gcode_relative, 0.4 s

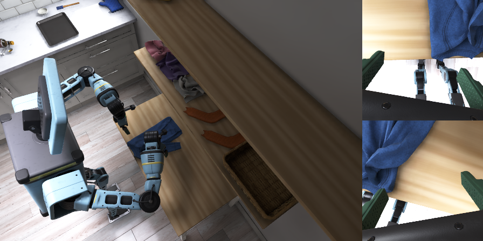R 475 -163 954, 7 4 -100, 50 -87 0, 110. L 395 88 969, 7 -1 -100, -26 -97 -1, 110. Base. Camera 322 -699 2236, 26 43 -87, 85 -53 -1

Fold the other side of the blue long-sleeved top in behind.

T1 G91 G1 X59.5 Y-2.0 Z-28.5 A3.3 B-4.7 C12.5 S70.0
